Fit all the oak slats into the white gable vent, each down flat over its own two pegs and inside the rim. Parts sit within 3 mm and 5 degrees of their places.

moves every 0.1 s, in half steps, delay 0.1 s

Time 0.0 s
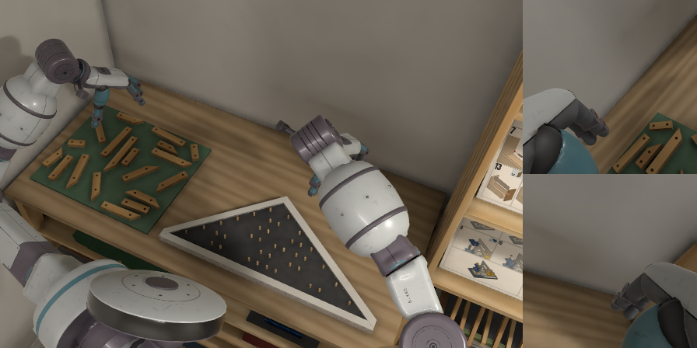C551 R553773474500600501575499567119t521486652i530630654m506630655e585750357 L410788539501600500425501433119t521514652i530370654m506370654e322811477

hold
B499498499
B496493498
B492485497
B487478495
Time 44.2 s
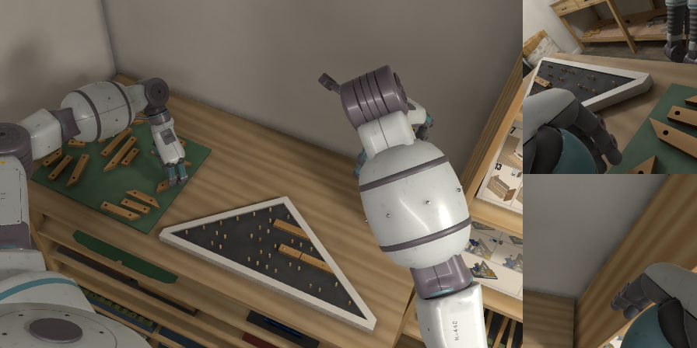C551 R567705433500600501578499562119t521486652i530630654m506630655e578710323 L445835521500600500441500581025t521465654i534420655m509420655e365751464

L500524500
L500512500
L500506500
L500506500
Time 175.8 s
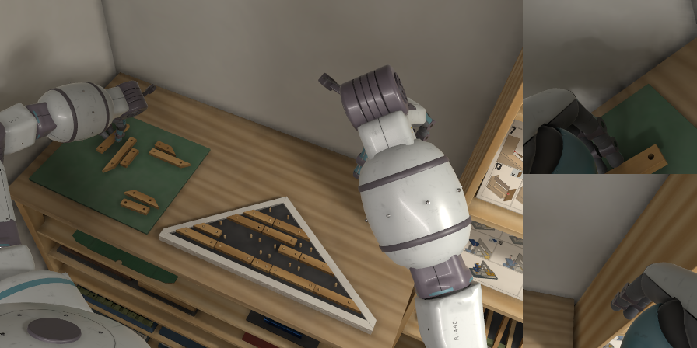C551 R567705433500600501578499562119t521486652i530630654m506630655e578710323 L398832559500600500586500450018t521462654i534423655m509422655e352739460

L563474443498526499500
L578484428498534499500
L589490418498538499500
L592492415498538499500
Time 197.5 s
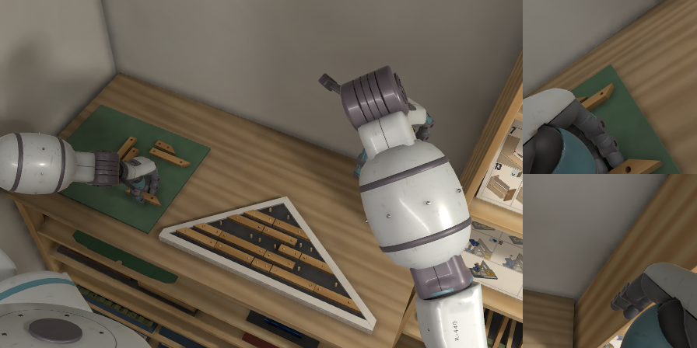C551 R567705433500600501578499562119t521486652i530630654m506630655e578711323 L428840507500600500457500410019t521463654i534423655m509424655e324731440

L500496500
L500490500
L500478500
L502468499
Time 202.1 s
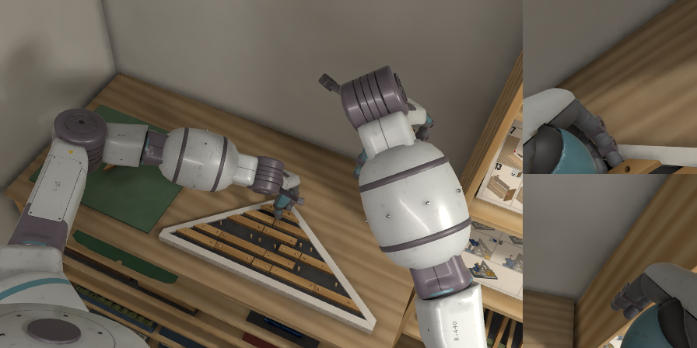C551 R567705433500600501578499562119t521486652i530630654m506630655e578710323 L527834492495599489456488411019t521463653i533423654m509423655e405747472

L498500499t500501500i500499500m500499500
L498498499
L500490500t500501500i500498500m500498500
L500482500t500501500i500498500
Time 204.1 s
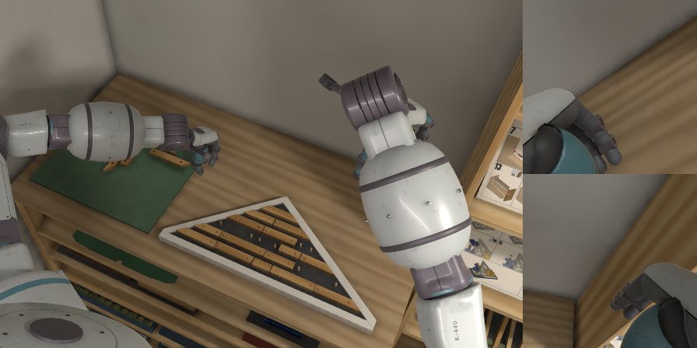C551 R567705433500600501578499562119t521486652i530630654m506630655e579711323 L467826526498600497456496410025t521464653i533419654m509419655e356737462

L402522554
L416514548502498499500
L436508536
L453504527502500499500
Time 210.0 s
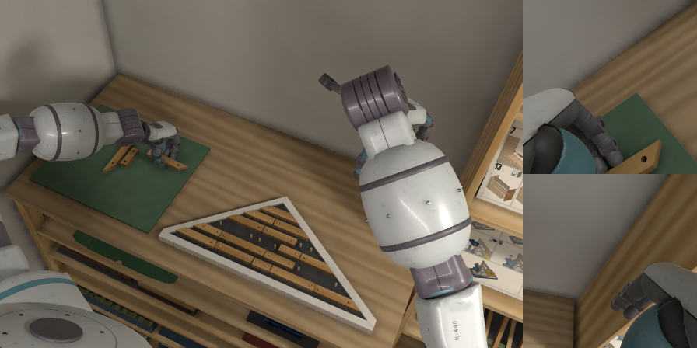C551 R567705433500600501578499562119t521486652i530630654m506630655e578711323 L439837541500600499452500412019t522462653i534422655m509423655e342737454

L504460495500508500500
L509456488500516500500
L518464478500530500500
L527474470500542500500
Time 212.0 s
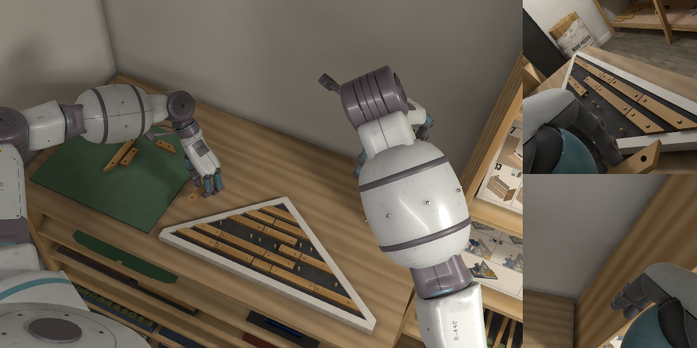C551 R567705433500600501578499562119t521486652i530630654m506630655e578710323 L473825501501600500434500575019t522462653i534422655m509423655e369741466

L537506454499562502500e573512520
L539504455499562502500e576510519
L538506452499564502500e579510515
L539504455499564502500e577508513
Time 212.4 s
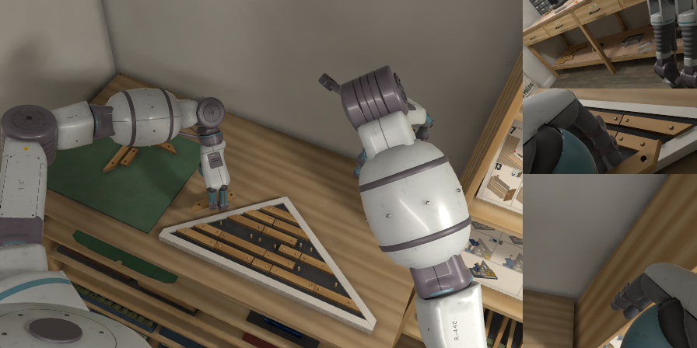C551 R567706433500600501578500562119t521486652i530630654m506630655e578711323 L481826491501600500475500597019t522462653i534422655m509423655e383743470

L539502455499562502500e578506511
L537508454499562504500e577508507
L536504460499556502500e569504504
L530500465499548502500
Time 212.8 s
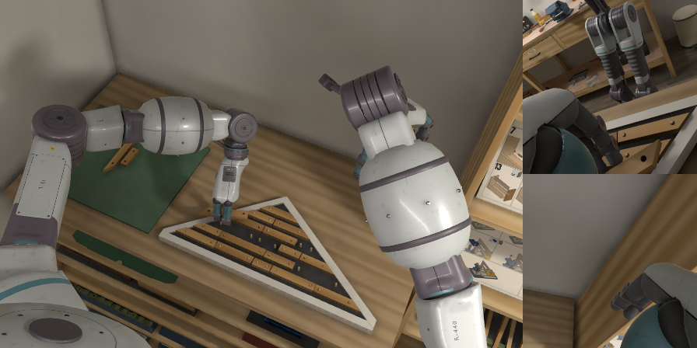C551 R567705433500600501578499562119t521486652i530630654m506630655e578710323 L489826482501600500519500598019t522462653i534422655m509423655e398744472

L522504471499538502500
L518500478499530502500
L512498487500520500500
L507500489500512500500
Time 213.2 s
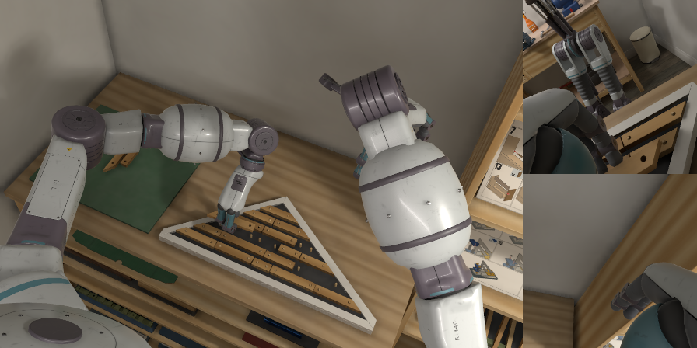C551 R567705433500600501578499562119t521486652i530630654m506630655e578710323 L493827478500600500540500592019t522462653i534422655m509423655e405745472

hold
L501500498500502500500
hold
hold
hold
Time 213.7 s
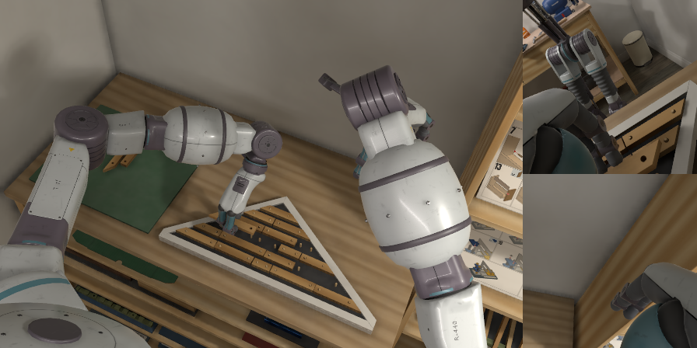C551 R567705433500600501578499562119t521486652i530630654m506630655e578710323 L493827477500600500544500590019t522462653i534422655m509423655e407745472

L503510503504502499500
L505520505509504498500
L501524502
L499524502
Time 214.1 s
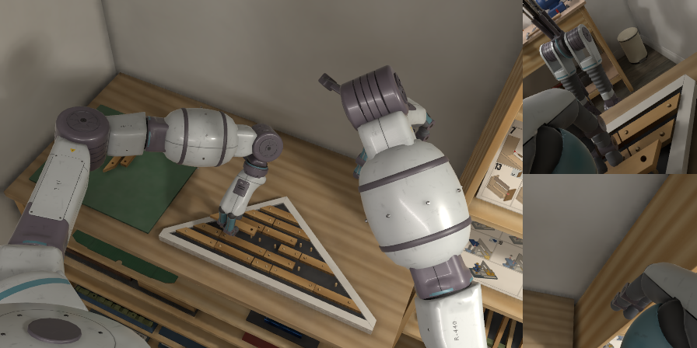C551 R567705433500600501578499562119t521486652i530630654m506630655e578710323 L494830477501600503545497589019t522462653i534422655m509423655e407745472

L499520502e502500501
L500514500
L500508500
L501508498
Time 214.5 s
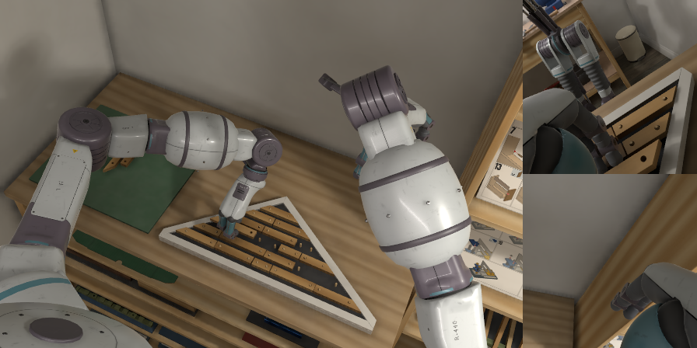C551 R567705433500600501578499562119t521486652i530630654m506630655e579711323 L494834478501600504545496589019t522462653i534422655m509423655e408746472

L500506500
L500504500
hold
L500504500500500500500
hold
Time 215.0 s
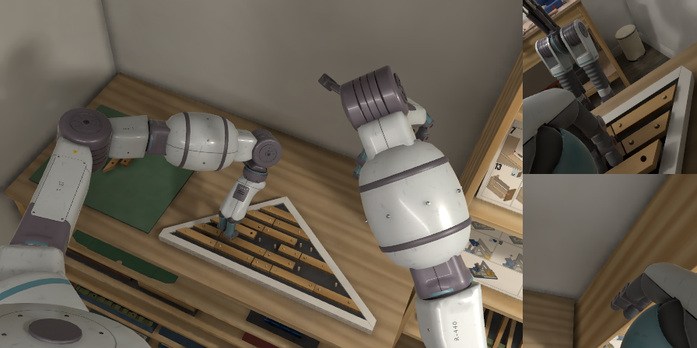C551 R567705433500600501578499562119t521486652i530630654m506630655e578711323 L494834478501600504545496589019t522462653i534422655m509423655e408746472

hold
Lt500498500
L500502500t500499500m500501500
L500500500t500501500i500499500m500499500
L500498500
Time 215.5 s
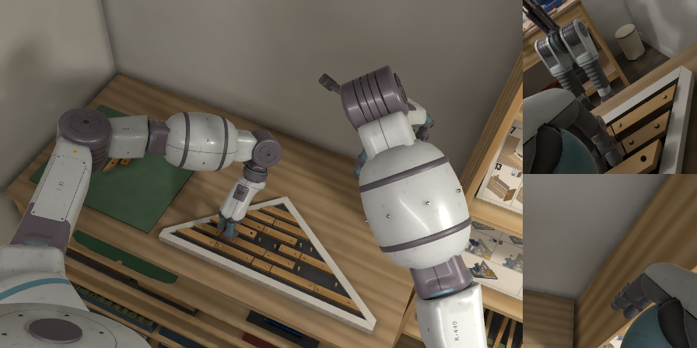C551 R567705433500600501578499562119t521486652i530630654m506630655e579711323 L494834477501600504545496589019t522462653i534422655m510422655e408746472

L500490500t500501500i500498500m500499500
L500482500t500501500m500498500
L500478500m500497500
L498480501500498500500t500501500i500499500m500498500
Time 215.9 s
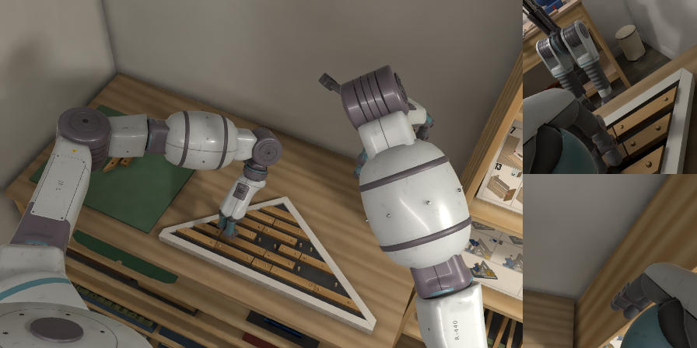C551 R567705433500600501578499562119t521486652i530630654m506630655e578710323 L494832478501600504545496589023t522463653i534420655m510420655e407745472

L494480507500492500500t500501500
L489480516500484500500
L479482530500470500500
L471488540500458500500e454490500
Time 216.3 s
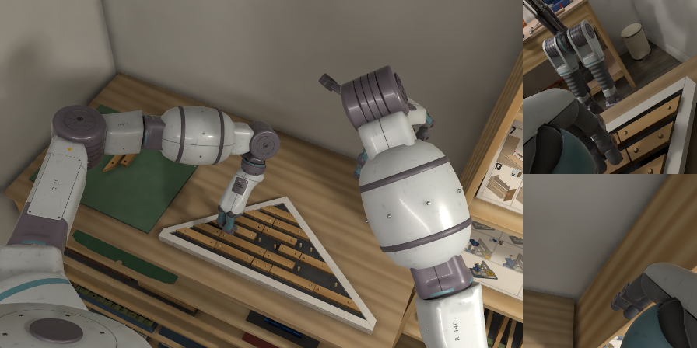C551 R567705433500600501578499562119t521486652i530630654m506630655e579711323 L493828479501600504540496592024t521464653i534419655m510419655e405744472

L460492547498448499500e443490497
L456494554498440499500e435494495
L455496558501436498500e429496493
L454502556500438500500e430498491
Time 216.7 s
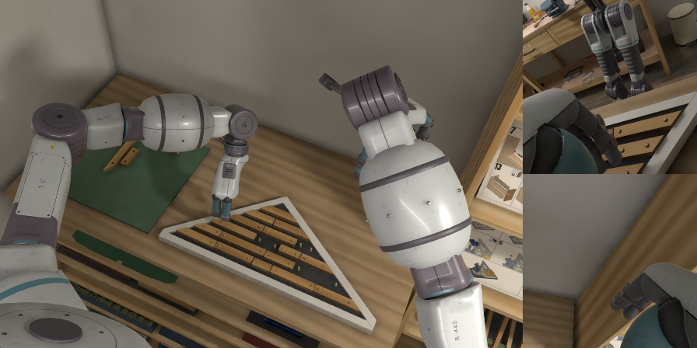C551 R567705433500600501578499563119t521486652i530630654m506630655e578710323 L484825490499600503497497600024t521464653i534419655m510419655e390742471

L456500556500438500500e432496490
L455498558501436498500e431494487
L455498558501436498500e433492486
L454500556501438498500
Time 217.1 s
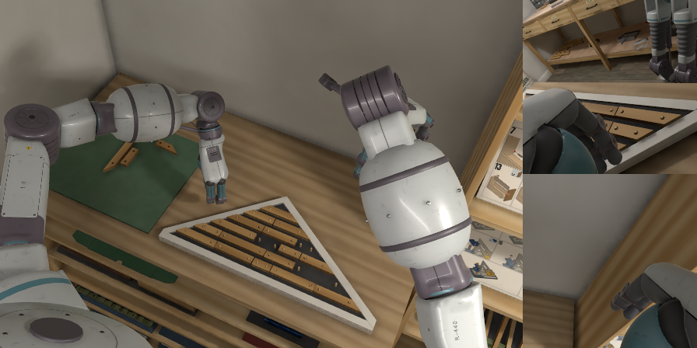C551 R567705433500600501578499562119t521486652i530630654m506630655e578710323 L474825503498600502452497588024t521464653i534419655m510419655e376741469

L454502556501438498500
L456500556501438498500
L456500556502438499500
L456502556502438499500
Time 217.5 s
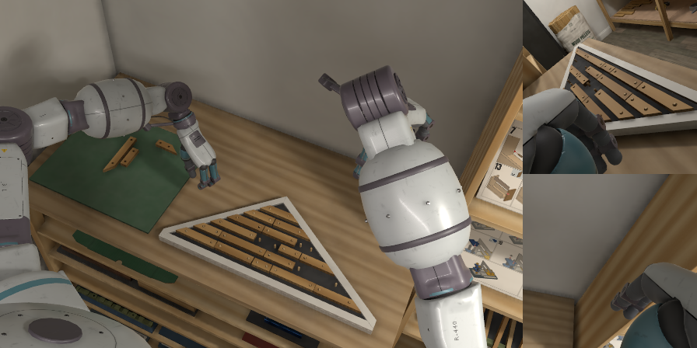C551 R567705433500600501578499562119t521486652i530630654m506630655e578711323 L466825513497600500421498562024t521464653i534419655m510419655e366740466

L456502556502438499500
L456502556502438499500
L456504556502436499500
L456508556502436499500
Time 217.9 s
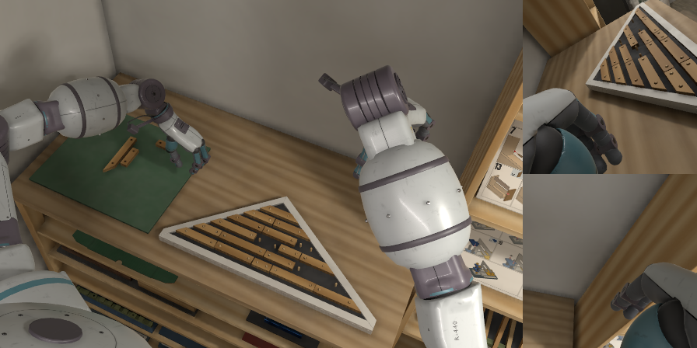C551 R567705433500600501578499562119t521486652i530630654m506630655e578711323 L456825525498600499402498520024t521464653i534419655m510419655e355739461

L456510554502438499500
L456512554502438499500
L456514556504438499500
L456514556504438499500
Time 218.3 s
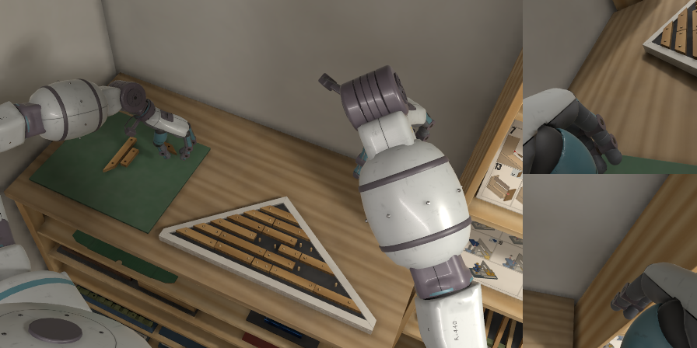C551 R567705433500600501578499562119t521486652i530630654m506630655e578711323 L445827539499600498405499468025t521464653i534419655m510419655e346737456

L458512557504438499500
L458512555504438501500
L462510550504444501500
L468508543504452501500
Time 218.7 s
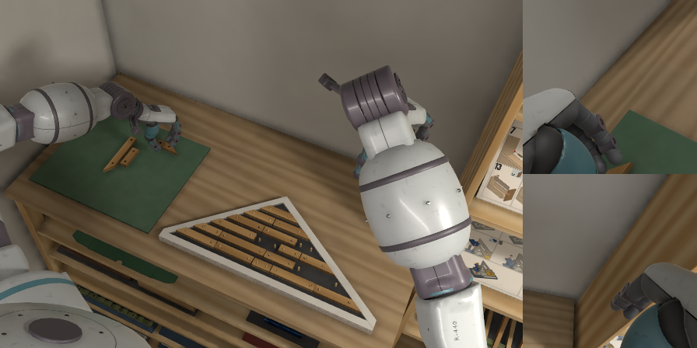C551 R567705433500600501578499562119t521486652i530630654m506630655e578711323 L436830551500600499429499429025t521464653i534419655m510419655e344737455

L475504532504464501500
L483504524501474502500
L489502516501482502500
L495502509502488501500
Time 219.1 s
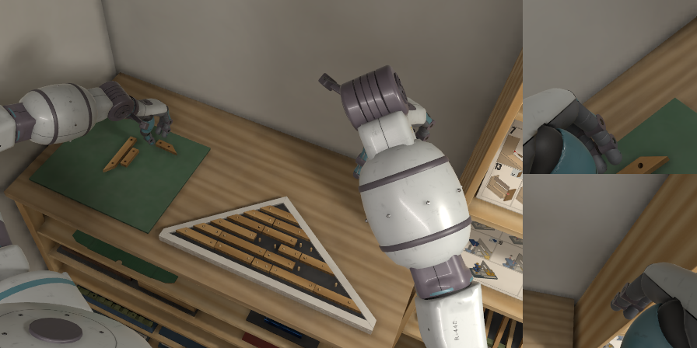C551 R567705433500600501578499562119t521486652i530630654m506630655e578710323 L431830557501600499448500415025t521464653i534419655m510419655e344737455

L497502503
L498500501
hold
hold
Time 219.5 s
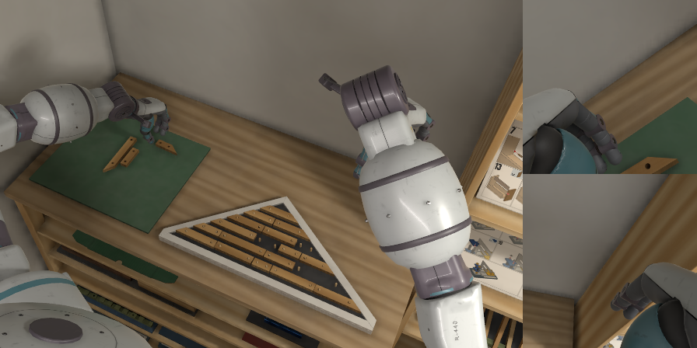C551 R567705433500600501578499562119t521486652i530630654m506630655e578710323 L430830558501600500452500412025t521464653i534419655m510419655e344737455

hold
L509504498499498502500
L518506497
L528506495
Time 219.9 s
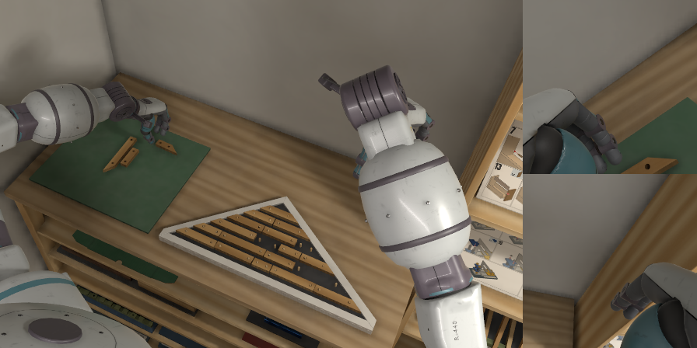C551 R567705433500600501578499562119t521486652i530630654m506630655e578710323 L431831558500600500453500412025t521464653i534419655m510419655e345737456

L530508496
L528512495
L522516496
L511524497
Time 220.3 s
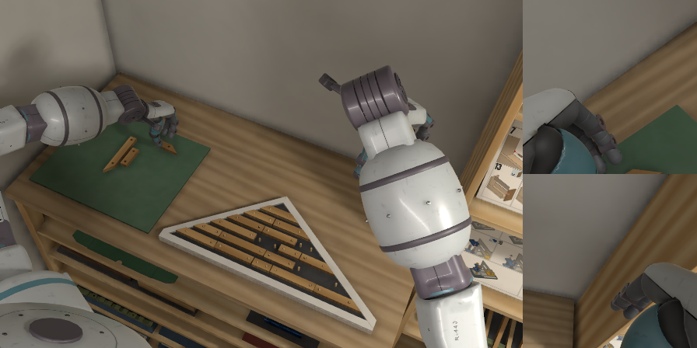C551 R567705433500600501578499562119t521486652i530630654m506630655e578710323 L437833557500600500453499412025t521464653i534419655m510419655e348738458

L502530499
L500528500
L500522500
L500514500
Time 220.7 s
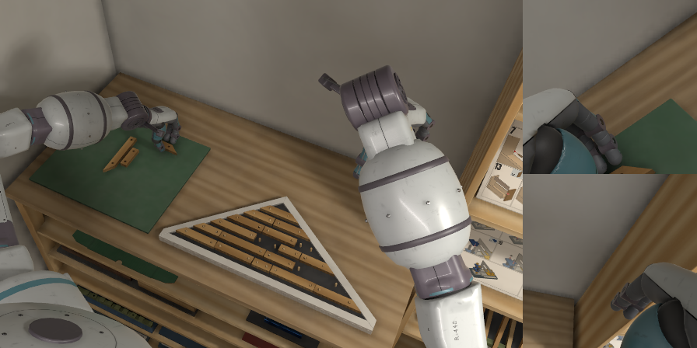C551 R567705433500600501578499562119t521486652i530630654m506630655e578711323 L438839557500600500453499412025t521464653i534419655m510419655e350740459

L500508500
hold
Lm499500500
hold
hold
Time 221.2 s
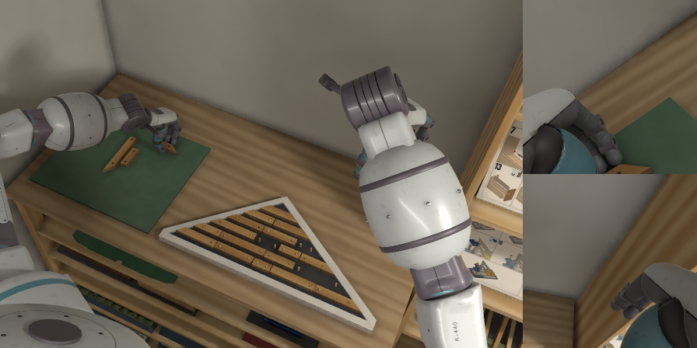C551 R567705433500600501578499562119t521486652i530630654m506630655e578711323 L438840557500600500453500412024t521464653i534420654m509419655e351741459

hold
hold
Li500499501
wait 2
L498506499499500502500i500498500
Li500501500m500501500
L498504501t500496500i500505500m500504500
L498502501m500505500
Lt500496500i500506500m500505500
